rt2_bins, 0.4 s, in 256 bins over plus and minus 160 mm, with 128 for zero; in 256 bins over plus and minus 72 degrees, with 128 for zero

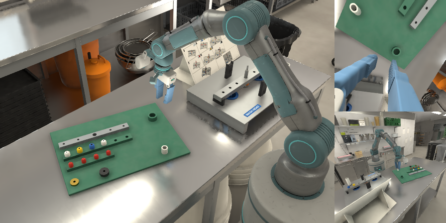R 610 247 154, 10 3 -99, 94 33 10, 33. Base. Camera -457 710 1041, 70 -32 -64, -42 -91 1

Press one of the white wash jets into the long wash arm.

0 119 200 109 128 128 128 161 128 128 128
